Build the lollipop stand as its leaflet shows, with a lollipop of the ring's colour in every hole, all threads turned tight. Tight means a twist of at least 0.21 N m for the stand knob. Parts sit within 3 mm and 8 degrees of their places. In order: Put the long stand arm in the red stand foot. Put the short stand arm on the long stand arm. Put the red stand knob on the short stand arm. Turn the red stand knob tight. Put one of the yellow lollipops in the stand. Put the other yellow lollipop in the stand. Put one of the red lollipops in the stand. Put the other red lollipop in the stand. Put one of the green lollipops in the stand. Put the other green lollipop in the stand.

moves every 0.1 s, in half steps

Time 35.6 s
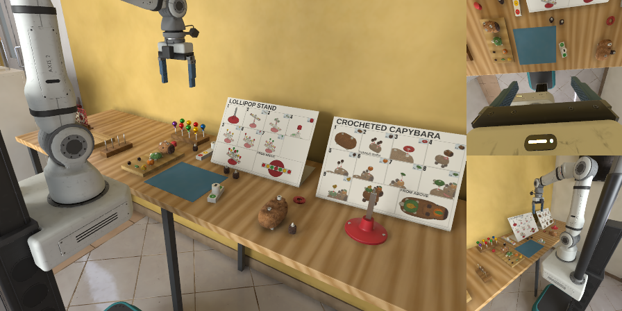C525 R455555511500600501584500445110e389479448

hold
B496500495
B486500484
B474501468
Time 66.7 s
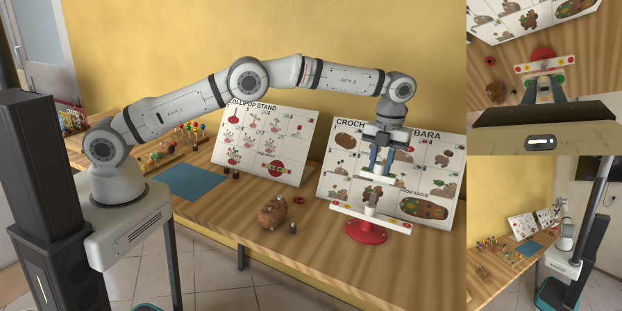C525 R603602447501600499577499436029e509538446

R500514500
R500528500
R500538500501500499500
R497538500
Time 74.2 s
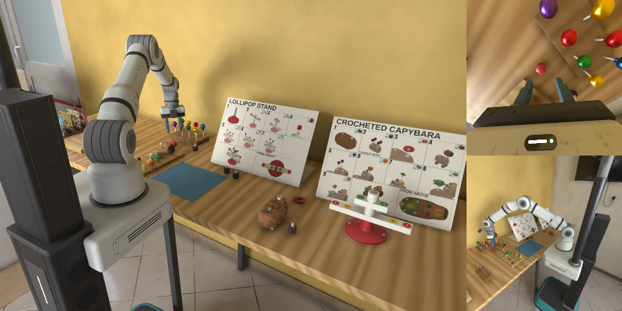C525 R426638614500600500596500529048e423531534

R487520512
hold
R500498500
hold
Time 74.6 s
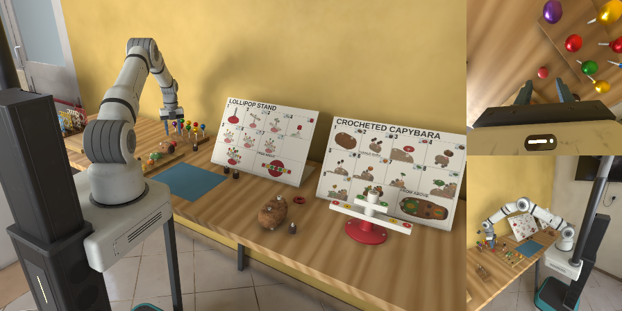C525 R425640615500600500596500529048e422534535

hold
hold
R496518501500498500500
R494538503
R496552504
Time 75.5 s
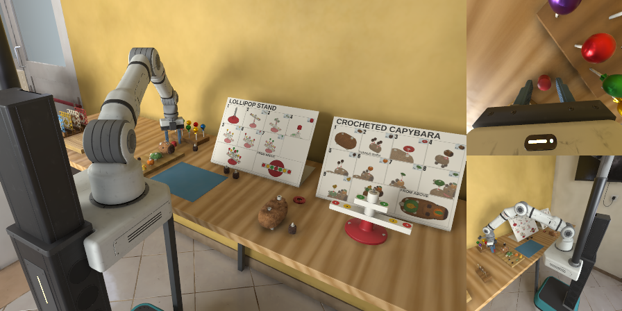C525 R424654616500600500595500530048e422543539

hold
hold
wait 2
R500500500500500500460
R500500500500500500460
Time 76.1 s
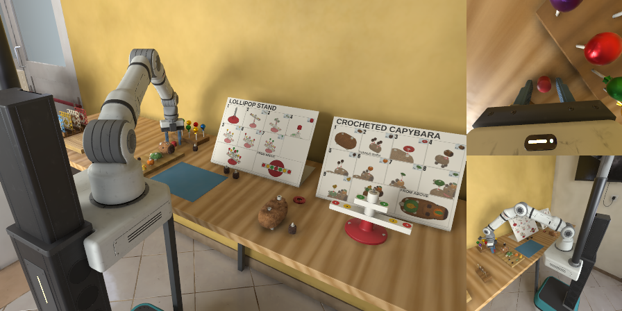C525 R424655616500600500595500530048e422543540

R500500500500500500460
R500500500500500500460
R499498499500500500464
hold
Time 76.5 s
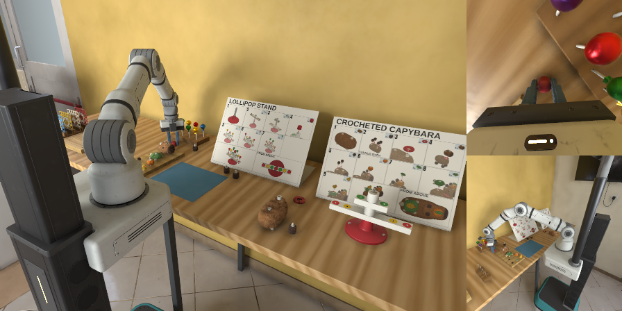C525 R424655616500600500595500530027e422543540

R500500500
hold
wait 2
R500474500
R501444499
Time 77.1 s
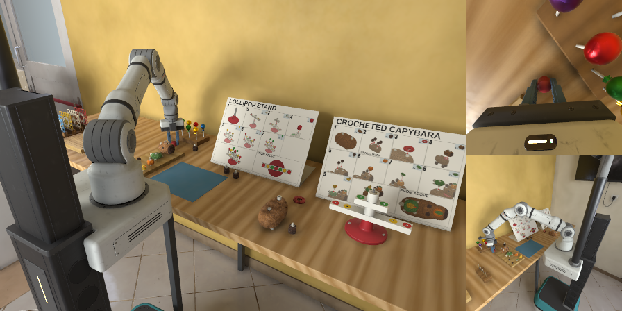C525 R424653616500600500595500530027e422542539

R505418493
R512410486
R534420469
R555438450
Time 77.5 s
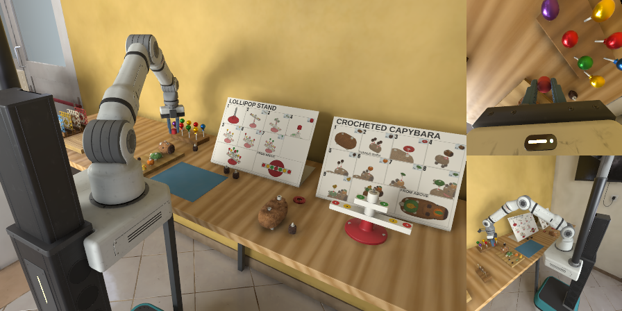C525 R428635613500600500595500530027e423529533

R568462435499496501500
R574482430499490501500
R577490427499488499500
R579490426499486499500
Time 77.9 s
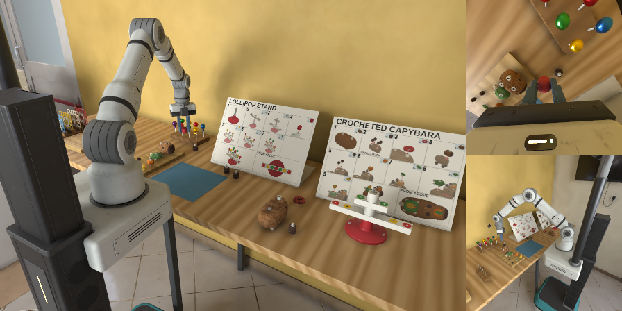C525 R444630598500600500593500536027e431517523

R577488427500484500500
R577490427500486500500
R577490427499486499500
R577490427499486499500
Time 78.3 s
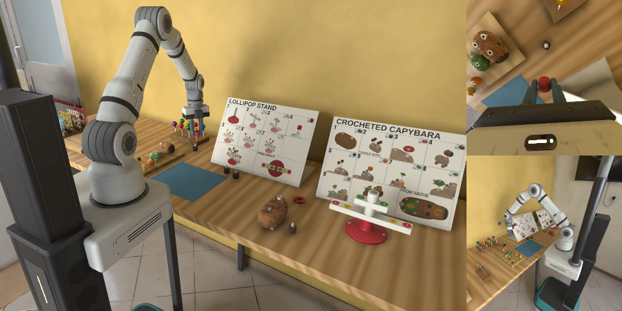C525 R460628582500600500589500546027e439509514

R576490429500486500500
R576490429499486501500
R577488427499486499500
R577490427499486499500
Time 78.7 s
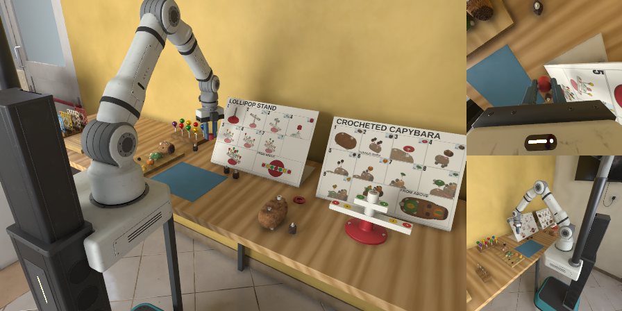C525 R477626566500600500583500555027e447503505

R574490427500486500500
R577490427500486500500
R578488429499484499500
R577490427499484499500
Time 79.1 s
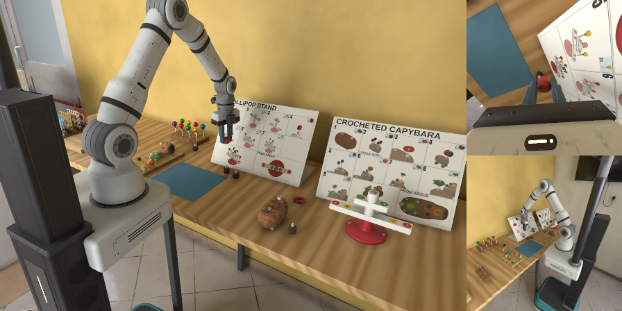C525 R494623550500600500576500564027e455500496

R576490429500486500500
R576490429500486500500
R577490427499486499500
R577490427499486499500
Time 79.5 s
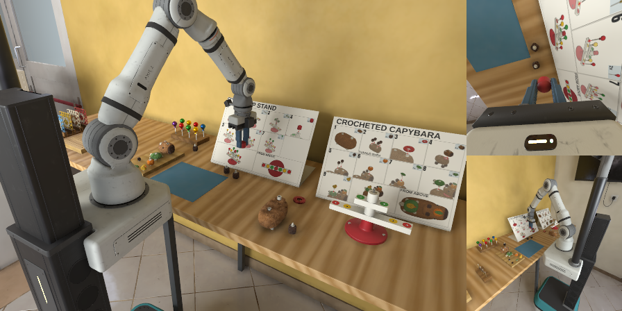C525 R511621534500600500569500572027e462499487

R576490429500486500500
R576490429500486500500
R577490427499486499500
R577490427499486499500
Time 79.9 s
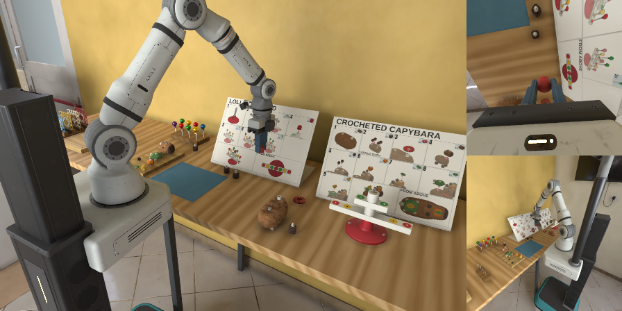C525 R525619520500600500562500579027e469500479

R578490429500486500500
R578490429500486500500
R576492429499486499500
R576490429499486499500
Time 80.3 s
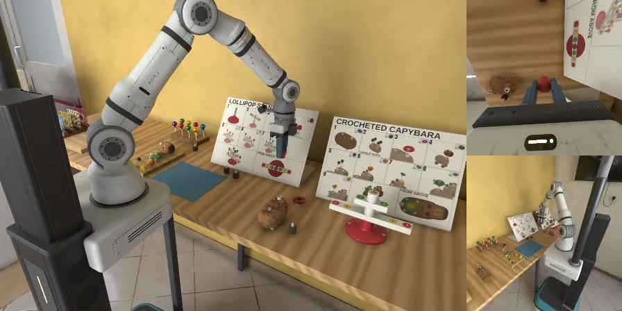C525 R543617504500600500553500585027e477502472

R576490429500486500500
R577490427500486500500
R578490429499486499500
R577490427499486499500
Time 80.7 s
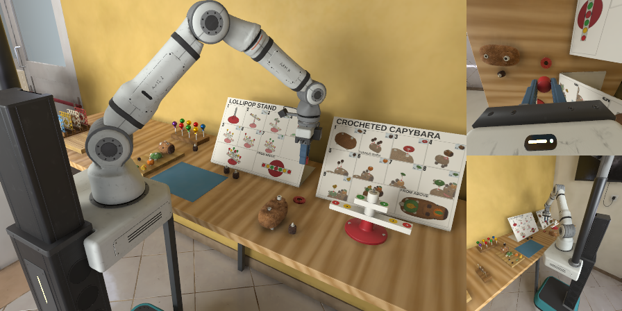C525 R559615488500600500543500590027e485507465

R577492427500486500500
R577492427500486500500
R578490429500486500500
R577490430499486499500
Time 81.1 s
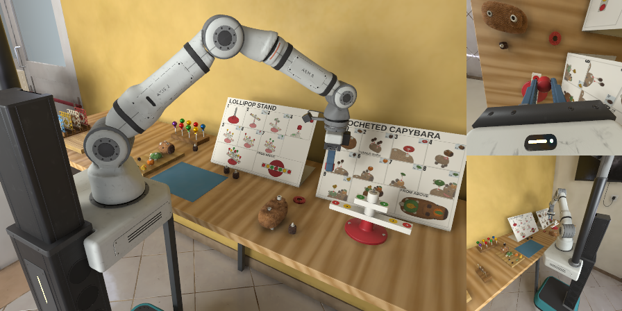C525 R578613470499600500532500595027e495516457

R577490427499486499500
R577492427501486499500
R574494430501490499500
R568500435
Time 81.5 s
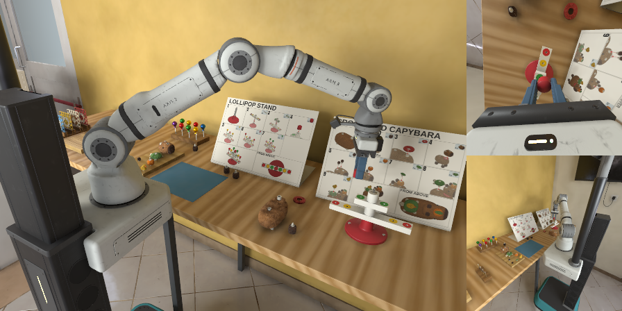C525 R595611454500600500522500597027e505530450

R552510453499498499500
R533518470
R515512487
R504504496
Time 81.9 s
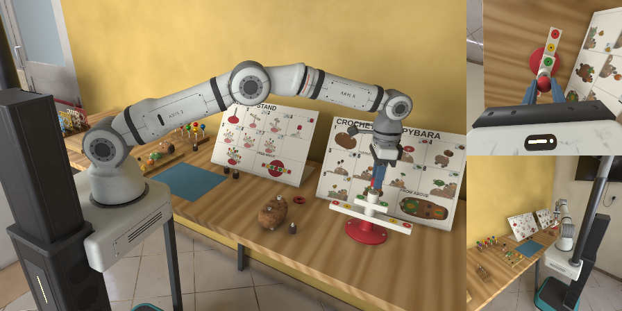C525 R603614447500600500522500598027e511541446

hold
hold
hold
R499504501
R499508501
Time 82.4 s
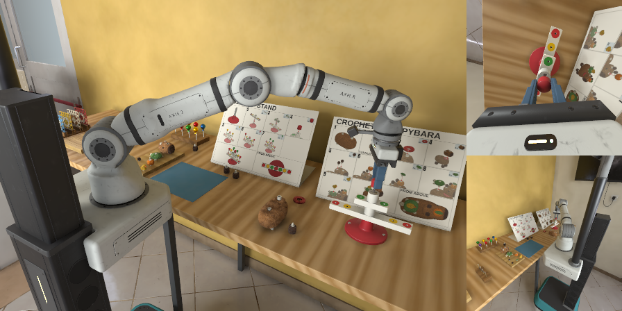C525 R603614447500600500522500598027e511541446

R500510500
R500510500
R499510499
R500508500
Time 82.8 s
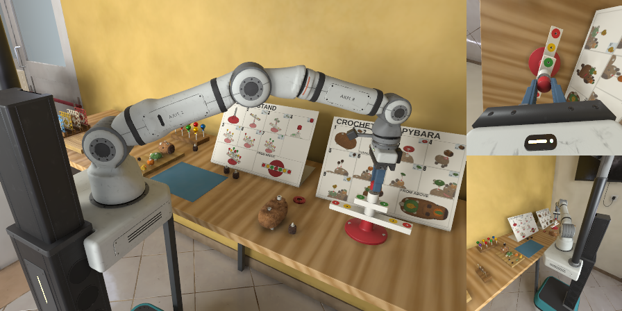C525 R603616447500600500522500598027e511542446

R500508500
R500510500
R499510499
R501506499500500500500
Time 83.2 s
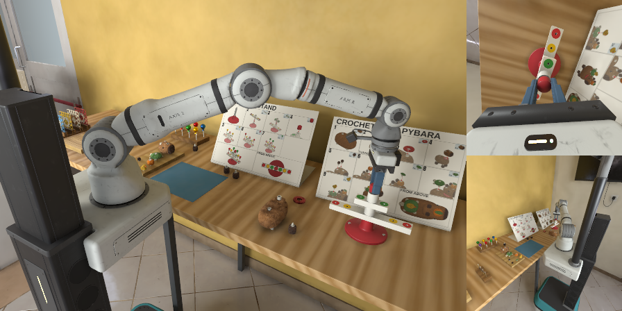C525 R603618447500600500522500598027e511542446

hold
hold
R501504499500546500507
R501504499500592500500
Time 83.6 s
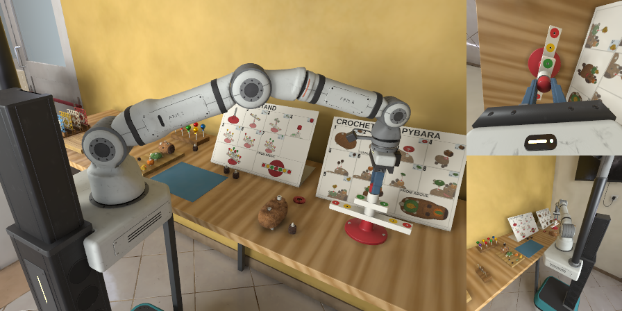C525 R603618447500600500534500594027e511543446

R501504499500610500500
R501504499500612500500
R501506499499612501500
R501506499499612501500
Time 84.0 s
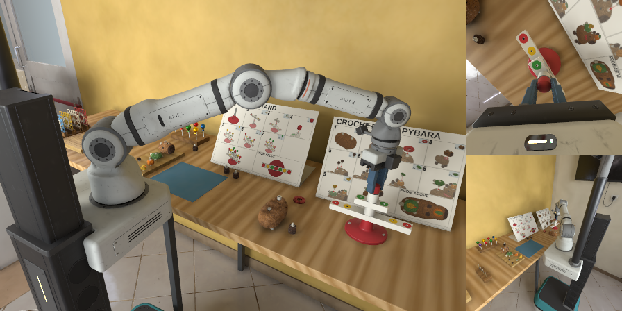C525 R603618447500600500592500539027e511543446

R501506499500612500500
R501506499500612500500
R501506499499612501500
R501506499497612500500
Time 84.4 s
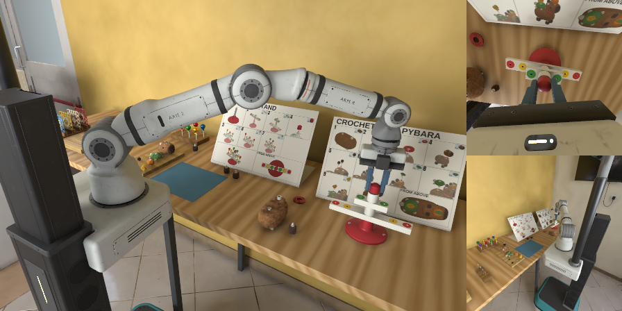C525 R603618447500600501591500458027e511543446

R501506499499612499500
R501506499500612500500
R501506499500612500500
R500506500500612500500
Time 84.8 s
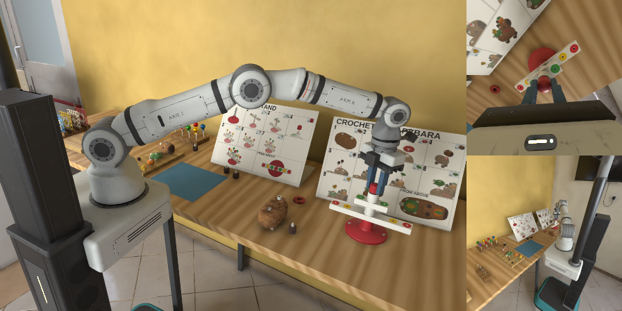C525 R603618447500600500530500405027e511543446

R500506500500612500500
R500506500499612501500
R500506500499612501500
R500506500500612500500
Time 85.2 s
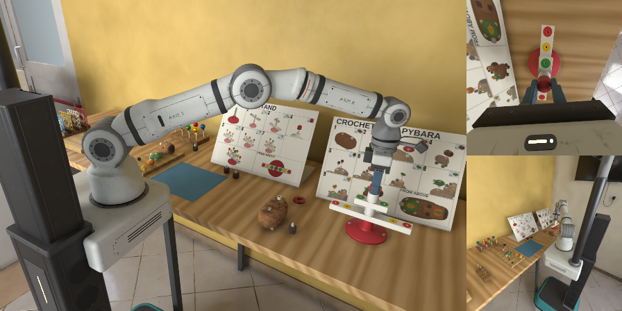C525 R603618447500600500449500414027e511543446

R500506500500612500500
R500506500499612501500
R500506500499612501500
R500506500497612500500
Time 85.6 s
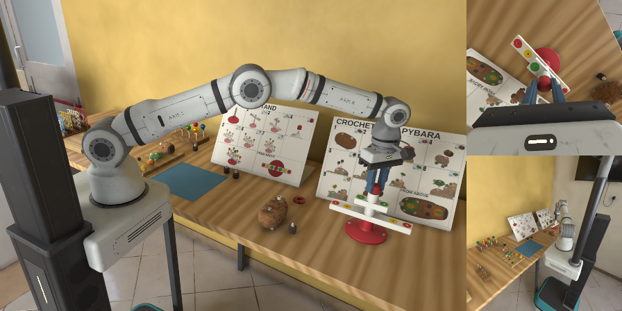C525 R603618447500600500402500480027e511543446

R500506500497612500500
R500506500500612500500
R500506500500612500500
R500506500500612500500
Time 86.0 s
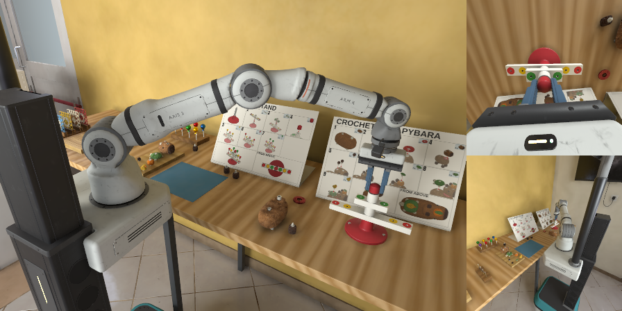C525 R603618447500600500419500559027e511543446

R501506499500612500500
R501506499500604500500
R501506499499566499500
hold
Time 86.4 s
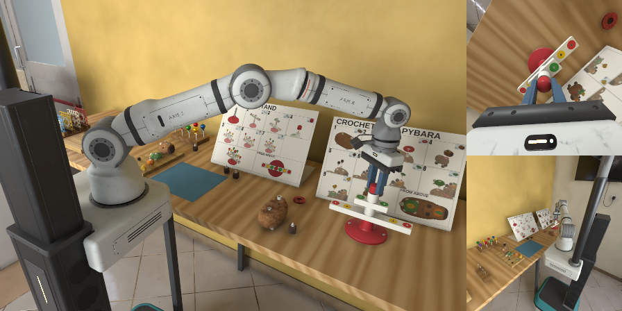C525 R602618447500600500475500597027e511543446

R501506499499504501500
hold
hold
R500500500500500500500
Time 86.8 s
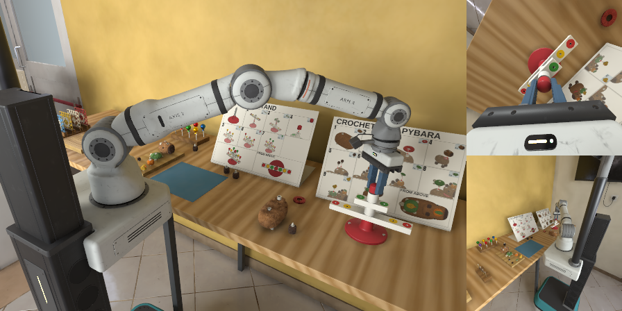C525 R602618447500600500476500597027e511543446

hold
hold
hold
R501502499500452500511
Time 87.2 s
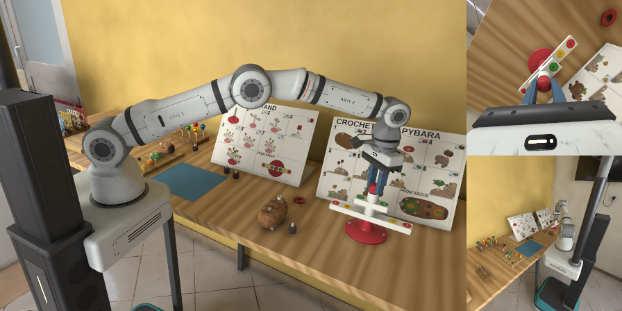C525 R602618447500600500472500596027e511543446

R501504499500402500500
R501506499500382500500
R500504500501380501500
R500500500501382501500
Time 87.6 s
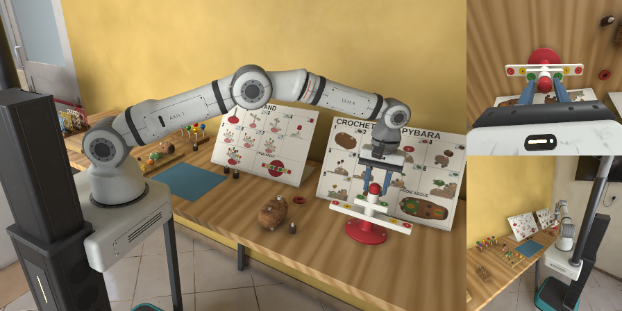C525 R603619447500600500408500540038e511543446

R499498499501382499500
R499500499501380499500
R500498500500380500500
R501498501500382500500
